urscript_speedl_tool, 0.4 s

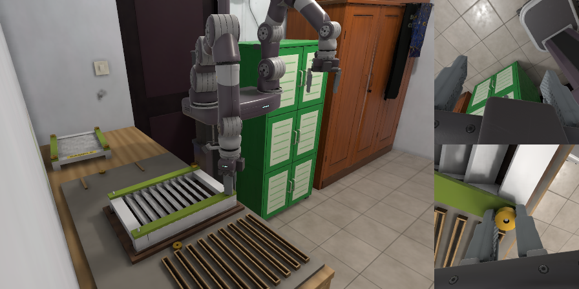R 32 495 774, 0 100 0, 34 0 94, 24. L 426 238 1108, 0 100 0, -99 0 17, 94. Base. Camera 592, -1 39 92, 100 2 0

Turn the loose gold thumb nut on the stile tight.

speedl(in_tool([0.002, -0.001, 0.001, 0.00, -0.01, 2.24]), a=5) # right
rq_move(255) # right
speedl(in_tool([0.001, 0.001, 0.000, 0.00, 0.00, 0.00]), a=5) # left
rq_move(0) # left
set_base([0.000, 0.000, 0.000])
